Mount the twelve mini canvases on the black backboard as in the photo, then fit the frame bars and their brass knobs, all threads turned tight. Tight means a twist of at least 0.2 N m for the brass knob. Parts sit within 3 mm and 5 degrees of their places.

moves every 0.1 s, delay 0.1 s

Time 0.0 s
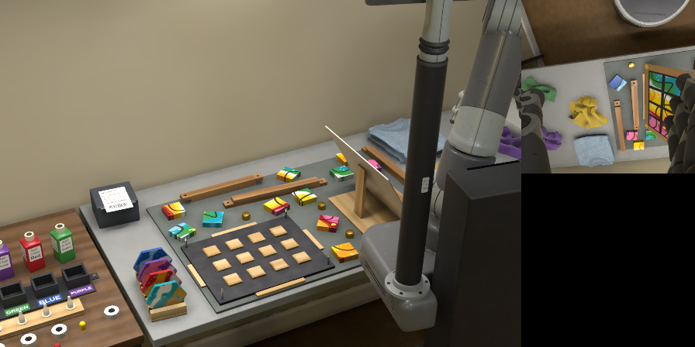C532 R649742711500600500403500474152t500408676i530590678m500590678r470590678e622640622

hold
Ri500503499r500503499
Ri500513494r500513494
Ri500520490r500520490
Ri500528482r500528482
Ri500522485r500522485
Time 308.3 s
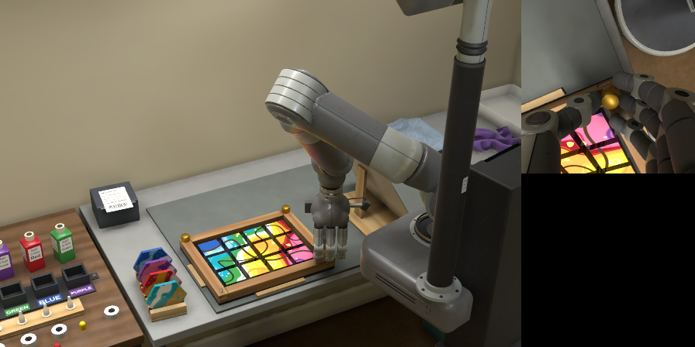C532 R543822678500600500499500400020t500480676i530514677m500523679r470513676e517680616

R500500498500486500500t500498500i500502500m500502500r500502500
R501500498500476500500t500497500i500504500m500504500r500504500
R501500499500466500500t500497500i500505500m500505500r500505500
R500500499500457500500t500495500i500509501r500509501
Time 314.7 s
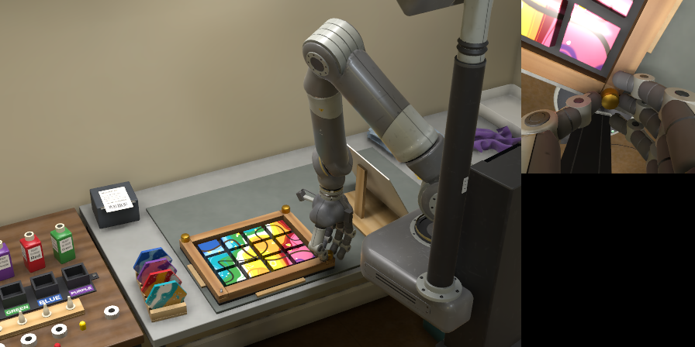C532 R543822677500600500574500567019t500480675i530514676m500523679r470513676e536663635

R500499502500554500500t500511496m500486495r500498500
R500500501500553500500t500510496
R500500501500553500500t500509497
R501499501500553500500t500508497m500487496
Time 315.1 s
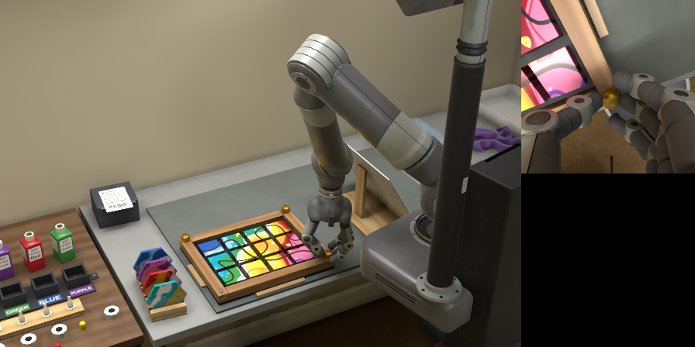C532 R543822677499600500600501499019t500481675i530513676m500523679r470512676e528669628

R501499501500551499500t500507498m500488496r500501500
R501500501500551499500i500501500
R502500501500551500500t500506498m500487496
R502499500500548500500r500501501
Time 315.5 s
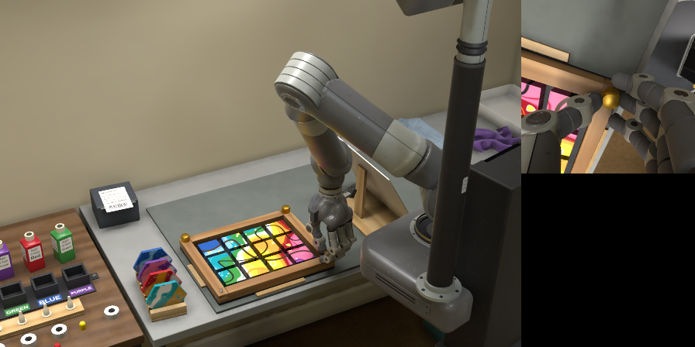C532 R543822678500600500560500420019t500481675i530513676m500523679r470512676e522675621

R501500500500542500500t500506498
R501500500500530500500
R501499500500514500500t500506498i500501500
Rm500489496
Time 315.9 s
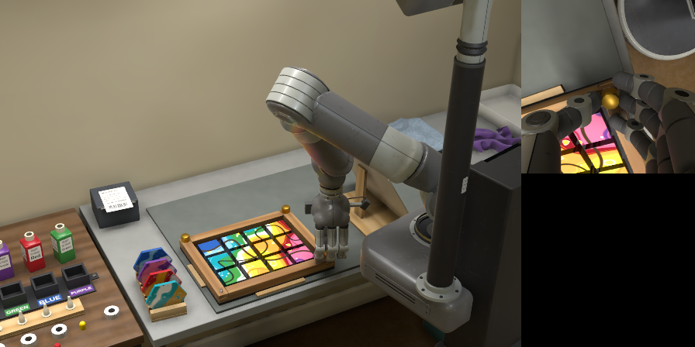C532 R543822678500600500506500400019t500480676i530514676m500523679r470513677e518680616

Rt500505498
Rm500488496
R500500499t500503499m500493498
R500500499500498500500t500501500m500499500
R500499499500495500500t500499500i500501500m500502500r500502500
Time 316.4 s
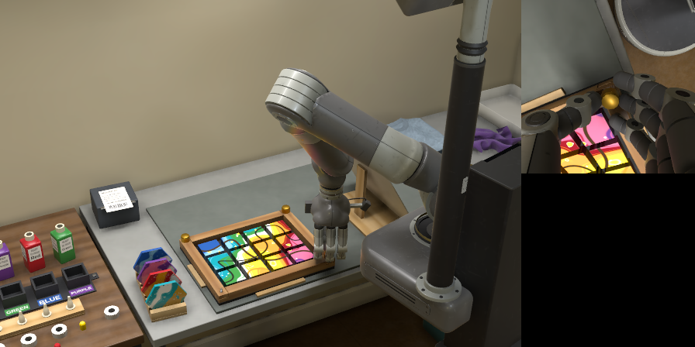C532 R544822678500600501499501400020t500480676i530514676m500523679r470513677e517680616

R500499498500490500500t500498500i500503500m500503500r500503500
R500500498500483500500t500497499i500504500m500504499r500505500
R501500499500472500500t500494499i500508500m500505499r500509500
R501500499499462500500t500494499i500508501m500502499r500509501
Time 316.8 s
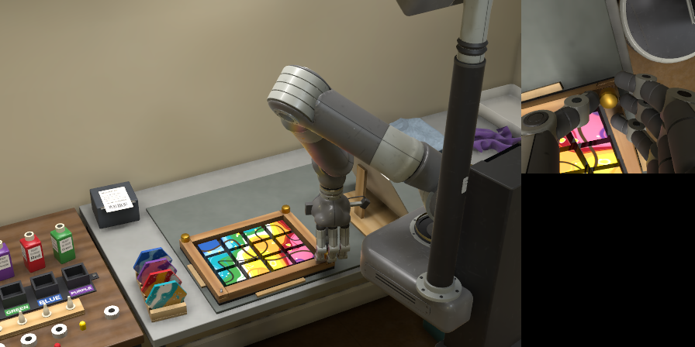C532 R544822677500600501515501401026t500477676i530517676m500526679r470516677e519679617

R500500500500455500500t500495500m500499499r500507501e508490511
R500500501500451500500t500498501i500504502r500504501
R500500500500449499500i500502501
R501500501500448500500t500501500
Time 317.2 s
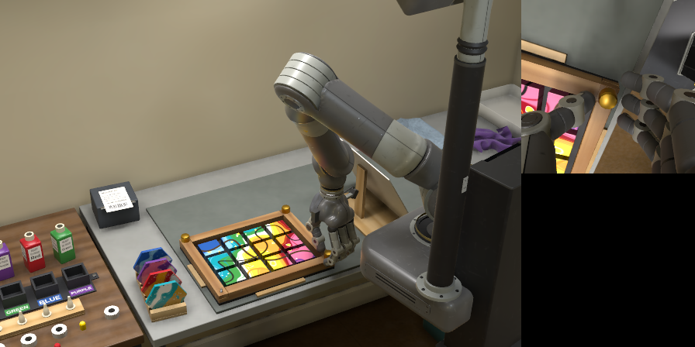C532 R544822677500600500574500432032t500471676i530524677m500527678r470524678e523674622

R501499500500448500500
R500499500500447500500
R500500500500447500500i500501500
R500500501500446500500
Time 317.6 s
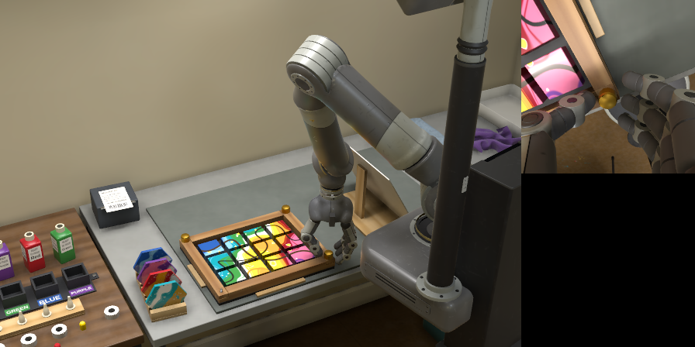C532 R544822677500600500600500497031t500472676i530525678m500527678r470525678e529668629

R500500501500445500500
R500500500500445500500
R500500500500445500500
R500499500500444500500
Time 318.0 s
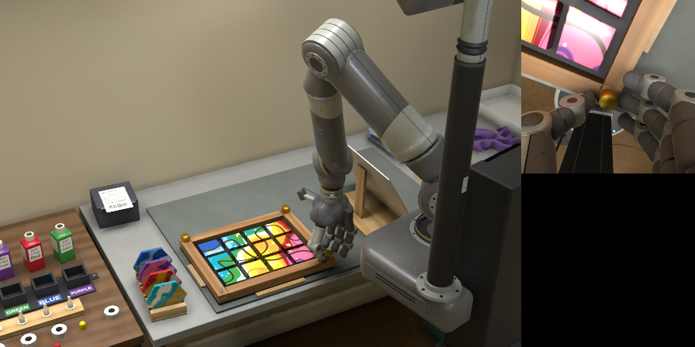C532 R544822678500600501560500580031t500472676i530526678m500526678r470525678e538662638

R500499500500444500500
R500500500500444499500
R500500500499444499500
R499500500499444500500
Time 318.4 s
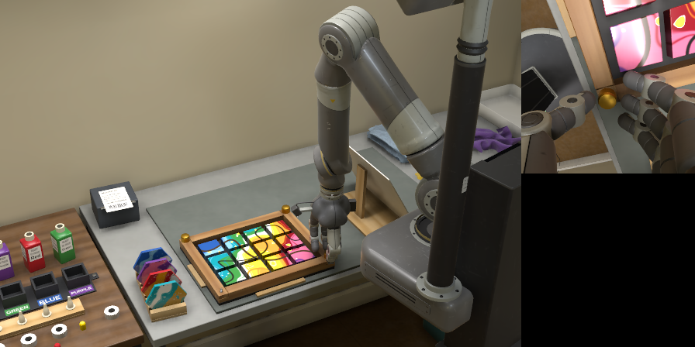C532 R544822678500600501477499597031t500472676i530526678m500526678r470525678e546659646

R500500500500444500500
R501500500500445500500
R500500499500445500500e511499509
R500500499500444500500
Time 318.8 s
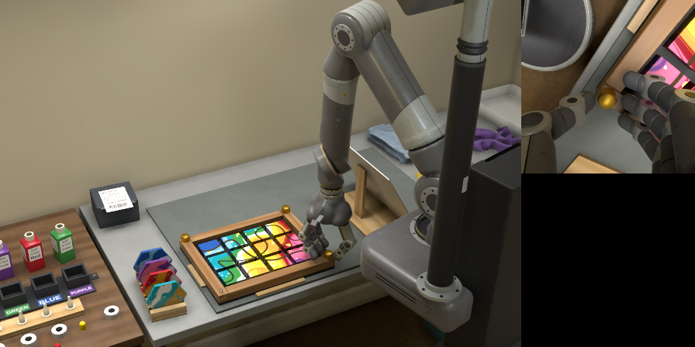C532 R544822678500600501410500544031t500472676i530526678m500526678r470525678e553658652

R500500499500444500500
R500500500500445500500
R500500500500445499500
R500500500500444499500
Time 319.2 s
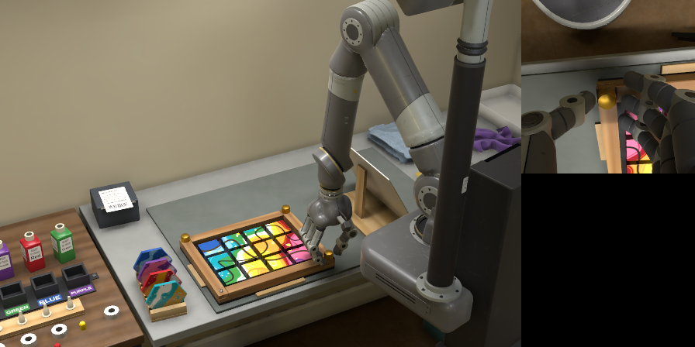C532 R543822677500600501409500459031t500472676i530526678m500526678r470525678e558657656

R501500500500444500500
R501500500500445500500
R501500500500445500500
R500500499500444500500e509501507
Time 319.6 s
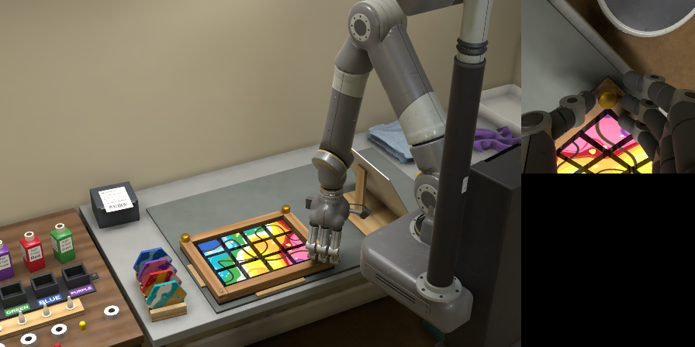C532 R544822677500600501473500404031t500472676i530526678m500526678r470525678e563657659

R500500500500451500500
R500500500500461500500
R500500500500477500500
R500500500500492500500
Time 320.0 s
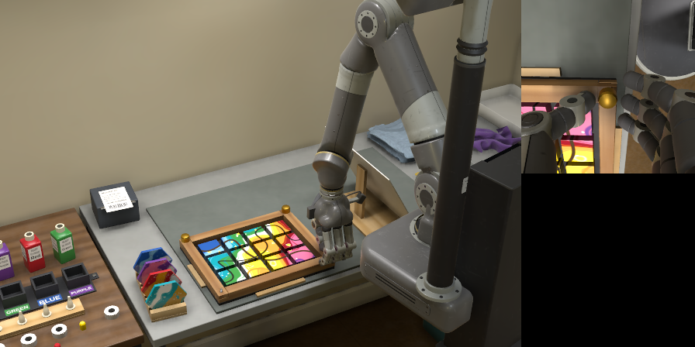C532 R544822677500600500546500411031t500472676i530526678m500526678r470525678e567658663

hold
hold
R500499501500502500500t500505500i500495500m500495500r500495500
R500499501500504500500
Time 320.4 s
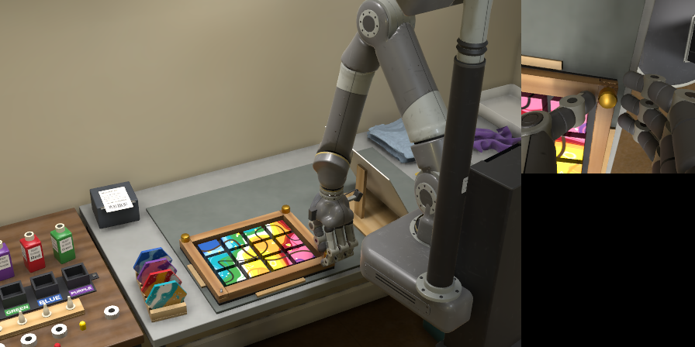C532 R544822677500600500553500415031t500472676i530526678m500526678r470525678e567658663

R500500501500508500500i500495500r500495500
R500501501500514500500t500505500i500495500m500495500r500495500
R500500501500524500500t500505500i500495500m500499500
R500500501500534500500t500506498i500497499m500496499r500498499
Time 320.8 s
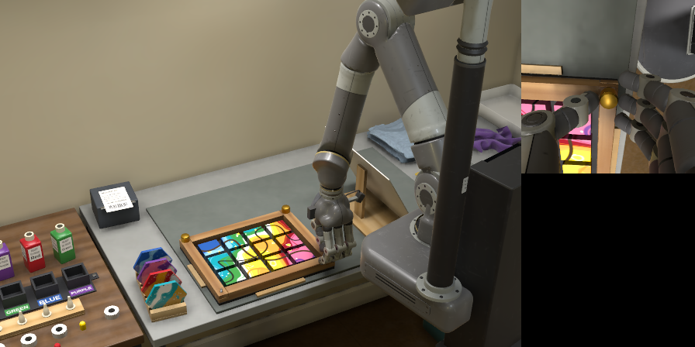C532 R544822678500600500541500409023t500477676i530521678m500523678r470520678e567658663

R500500501500545500500t500512495i500495498m500492497r500495498
R501500500500553500500t500517493i500493497m500488496r500493497
R501500499500555500500t500515494
R501500499500556500500t500516493i500494498m500485495r500494498
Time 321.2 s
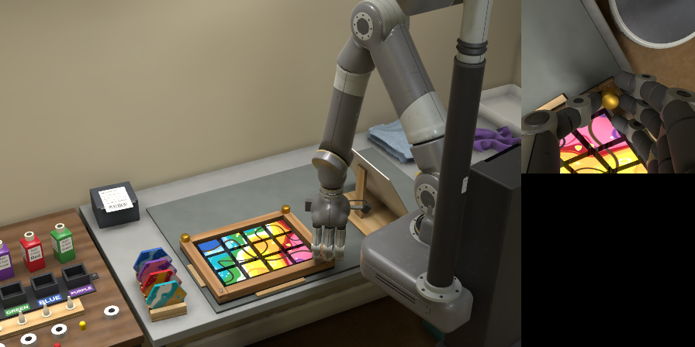C532 R544822678500600500475500403019t500481675i530515676m500523679r470515676e563658660

R500500498500556500500t500515494
R500500498500556500500
R499500498500556500500t500513495r500499500e488500490
R499500498500556500500i500501501m500486496r500501501
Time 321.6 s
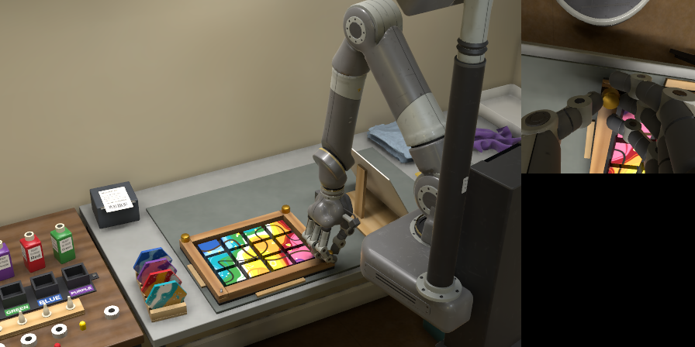C532 R544822678500600501410500457019t500482675i530510675m500523679r470509675e559657656

R499500498500556501500t500512496e488501489
R498500499500556501500t500511496
R498500499500556500500t500510496i500501500m500487496r500501500
R498500499500555500500t500509496i500502500r500502500
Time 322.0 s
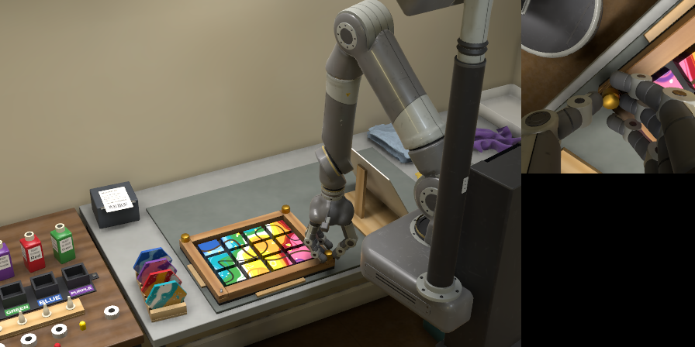C532 R545822677500600501410500543019t500481675i530510676m500523679r470510675e553658652

R498500500500555501500t500508497m500488496
R498500500500556501500i500502501r500502501
R498500500500556500500t500509497r500501501
R498500500500556500500t500510496i500499500m500487496r500499500
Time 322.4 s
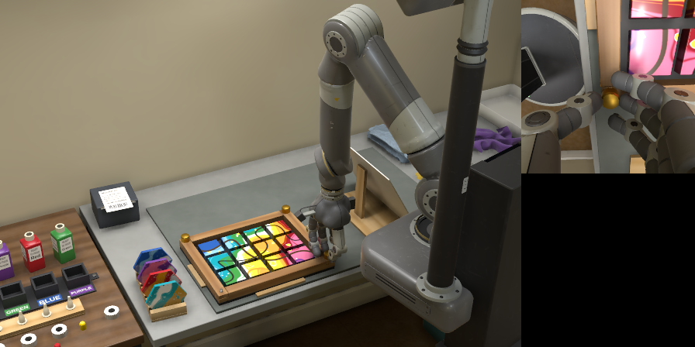C532 R544822677500600500474500597019t500481675i530512676m500523679r470512676e547659646

R498500501500556500500
R498500501500556500500e477510478
R499500501500556500500
R499500501500556500500
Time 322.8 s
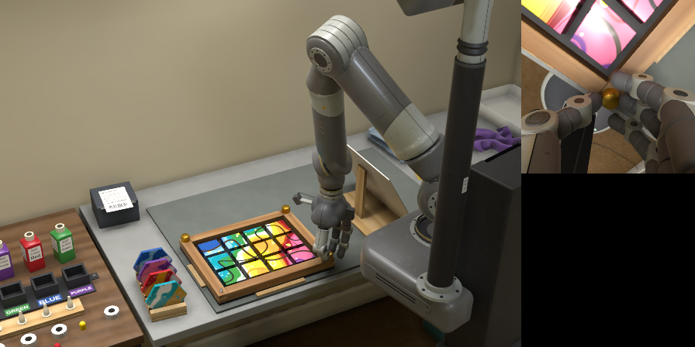C532 R543822677500600500549500587019t500481675i530512676m500523679r470511676e537663637

R499500502500555500500t500509497
R500500501501554500500
R500500501501553500500
R500500501500551500500e483515481
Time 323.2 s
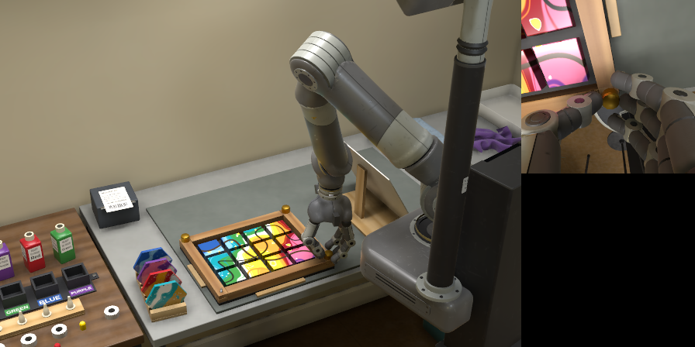C532 R543822677500600500600500509019t500481675i530511676m500524679r470511676e529668629

R501500501500551500500t500507498i500501501r500501501
R501500501500551500500
R501500501500551500500i500501500m500487496
R501500500500551500500m500488497
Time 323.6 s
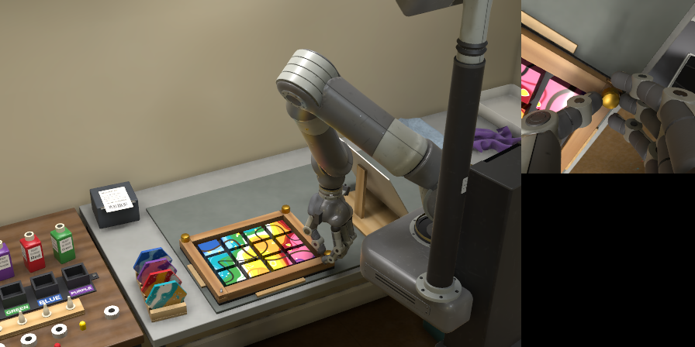C532 R543822678500600501576501435019t500481675i530512677m500523679r470512676e523674622

R501500500500549500500t500506498i500501500m500489497
R501500500499542500500t500505498m500490497r500501500
R501500500499531500500
R500500500500516500500
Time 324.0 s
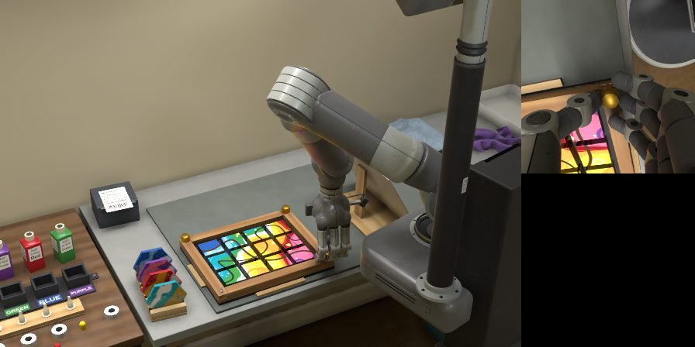C532 R543822678500600500513500401020t500480676i530513676m500523679r470512677e518680616

Rm500489496
hold
hold
R500500499500498500500t500504499m500493498
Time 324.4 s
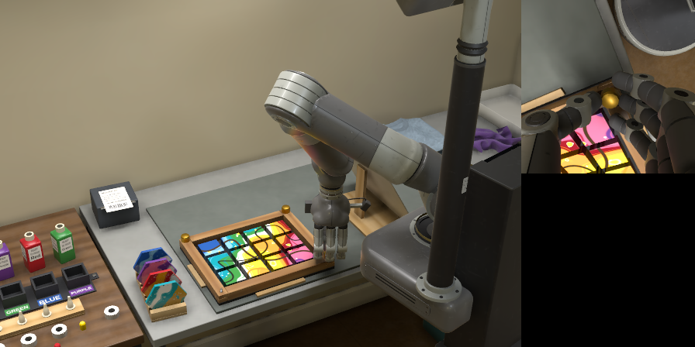C532 R544822678500600500499500400020t500480676i530513676m500523679r470513677e517681615

R500499499500497500500t500501500m500499500
R500499499500493500500t500499500i500501500m500501500r500501500
R500500498500487500500t500498500i500503500m500503500r500503500
R500500498500477500500t500497500i500505500m500504500r500505500
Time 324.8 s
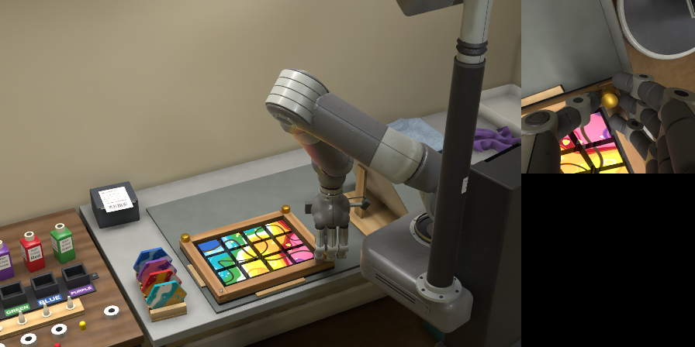C532 R544822678500600500505500400022t500479676i530513676m500524679r470513677e517680615

R501499499500467500500t500494500i500509501m500506500r500509501
R501499500500458500500t500494499i500509501m500502499r500509501
R500500500500452500500i500507501m500499499r500507501
R500500500500450499500t500498500i500504501r500505501e510489513
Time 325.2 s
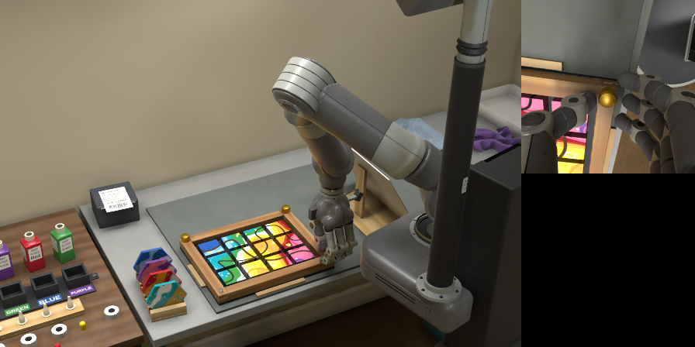C532 R544822677500600500551501414032t500474676i530521677m500528679r470521677e521676619

R501500500500449499500i500502501
R500500500500448500500i500502500
R501500501500448500500i500501500
R501499501500447500500
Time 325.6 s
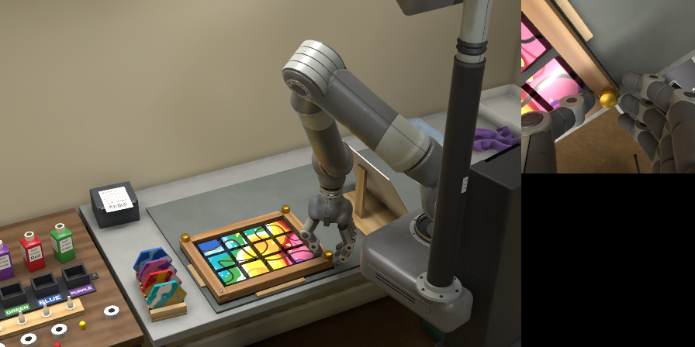C532 R544822677500600501599500487032t500471676i530525678m500527678r470525678e526670626

R500499500499446500500
R500500500499446500500e515490516
R500500500500446500500
R501500500500445500500
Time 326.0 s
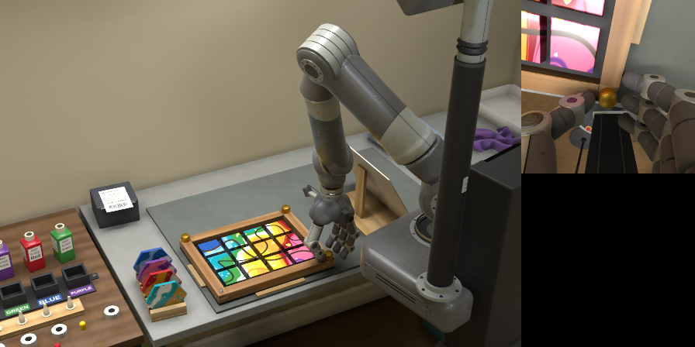C532 R544822678500600500576500565032t500471676i530525678m500527678r470525678e534665634

R503500499500445500500
R504500500500446500500
R505500502500446500500
R505500503500451500500
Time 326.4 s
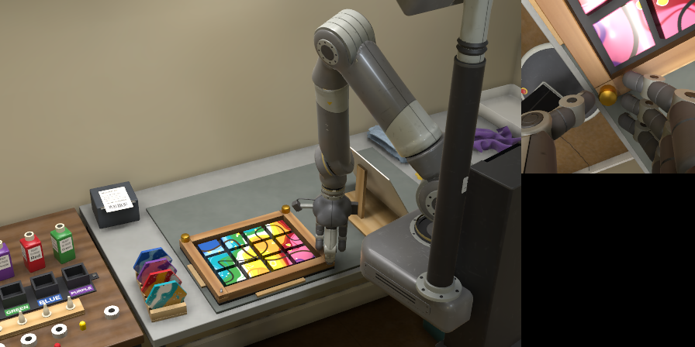C532 R545822677500600501501499600032t500471676i530525678m500526678r470526678e543660642

R504499504500460500500
R502500503499474500500
R500500501499490500500
R500500500
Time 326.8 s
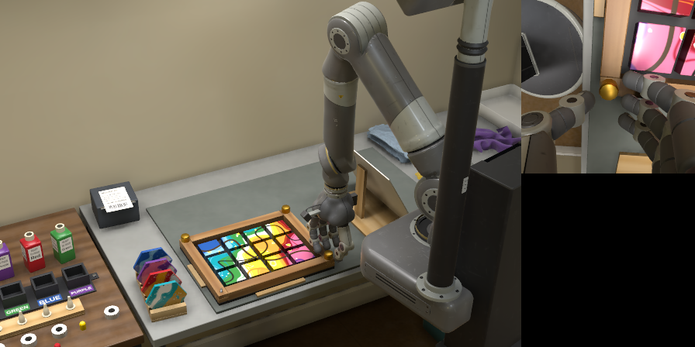C532 R546822679500600500451500587032t500471676i530525678m500526678r470525678e550658649

hold
Rt500502500m500499500r500499500
Rt500506500i500495500m500495500r500495500
R500501500
Rt500506500m500495500r500495500
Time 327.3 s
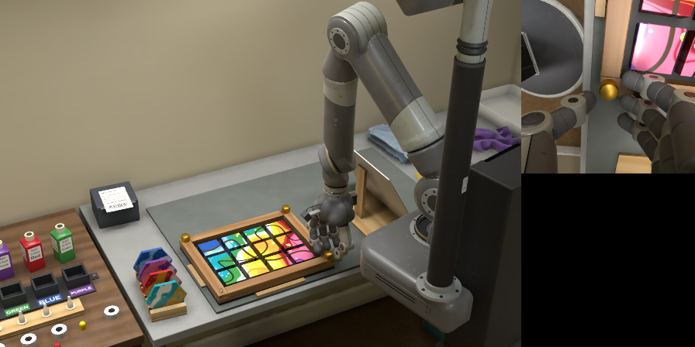C532 R546822679500600500451500587027t500474676i530524678m500524678r470523678e550658649

R500501500t500506500i500495500m500495500r500495500
Rt500506500i500495500m500495500r500495500
Rt500506500m500495500r500495500
Rt500501500i500495500m500499500r500495500
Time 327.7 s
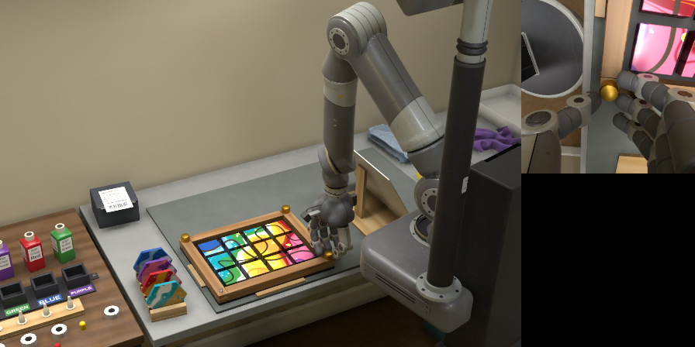C532 R546822679500600500451500587016t500480676i530518678m500519678r470517678e550659650

R500500500500501500500i500495500r500495500
Ri500495500r500494500
R500500500500501500500t500500499i500495500r500494500
R500500500500502500500i500499500r500494500
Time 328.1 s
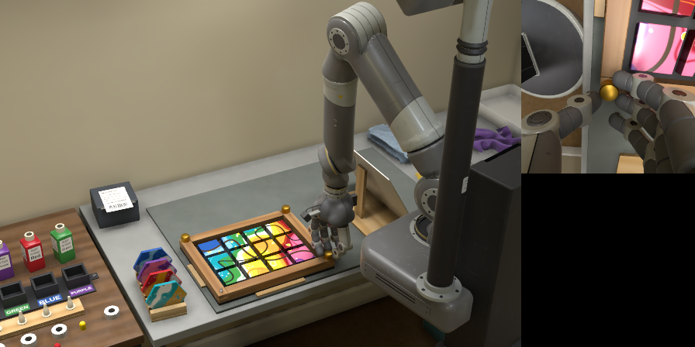C532 R546822679500600500452500588016t500480677i530513678m500519679r470512678e550659650

R500501500500503500500t500508498i500498499m500496499r500498499
R500501499500505500500t500516494i500494497m500491497r500495497
R501501499500508500500t500520492i500492496m500490496r500494496
R500501499501510500500t500520491i500490496m500489496r500494497
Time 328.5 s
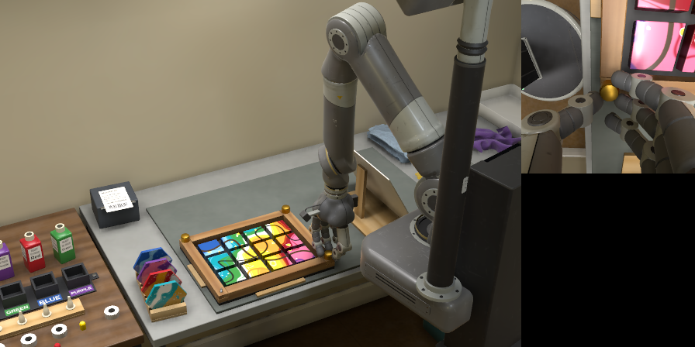C532 R547822678500600500458500591012t500483676i530512678m500518678r470506677e550659649

R500502499501511500500t500520490i500489495m500487495r500495497
R499502500500512500500t500522490i500488495m500486495r500496498
R500502500499514500500t500521490i500488495e491504495
R499503499500514500500
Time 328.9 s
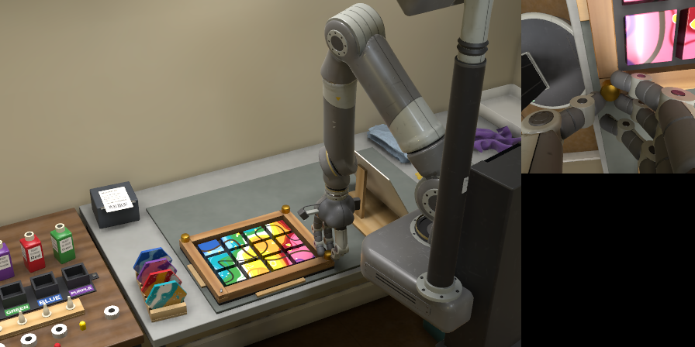C532 R547823678500600500475500597010t500485675i530511677m500518678r470500673e549659649

R499503499500514500500
R499502500500511500500
hold
hold
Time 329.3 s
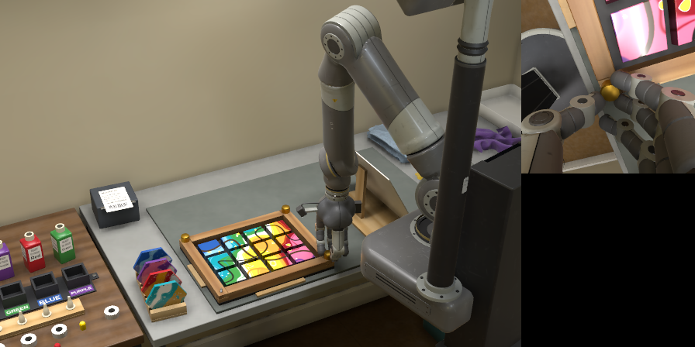C532 R547823677500600501492499600009t500485675i530511677m500518678r470499673e547659646

R499502501499503500500
R499502500499510500500
R499502499500518500500
R499502498500525499500
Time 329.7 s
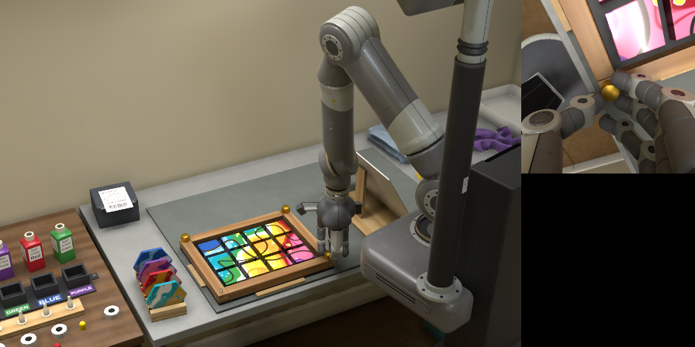C532 R547823677499600500502500600009t500485675i530511677m500518678r470499673e546660646

R499502498500529500500
R498502498500531500500
R498502498500532500500
R498502498500531500500
